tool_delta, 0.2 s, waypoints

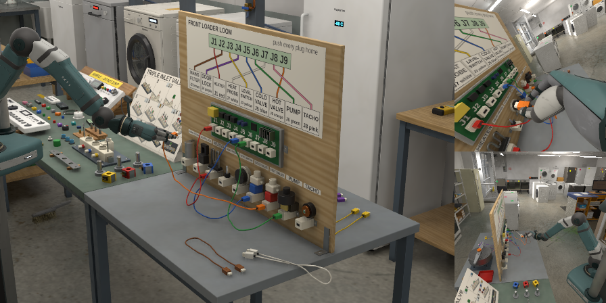R -196 726 2241, 82 35 46, 48 5 -88, 6, tips 15 31 124, 16 58 126, 7 45 63. Base. Camera 995, 0 33 94, 100 1 0

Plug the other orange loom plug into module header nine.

R500501501500500500494t502519494i504481493m500499500 B567500497
